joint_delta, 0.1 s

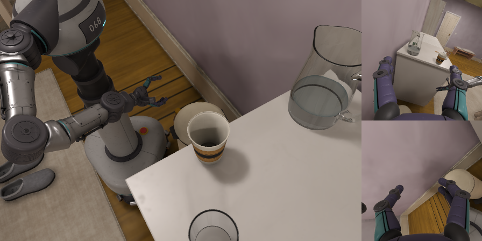R joints 77 59 69 125 -12 9 48, 312 -49 850, 41 82 -39, 33 -53 -78, 54, tips 0 -35 96, 8 30 97, -8 30 97. L joints 144 108 78 140 -78 -41 112, 282 228 1133, 83 -56 -7, -53 -81 23, 83, tips 0 50 96, 8 -49 97, -8 -49 97. Torso joints 267. Camera 624 -541 1526, -27 50 -83, 93 36 -8

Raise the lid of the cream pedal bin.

R384433518477438595582494t500504500i500497500m500497500 L500500500500500500500500
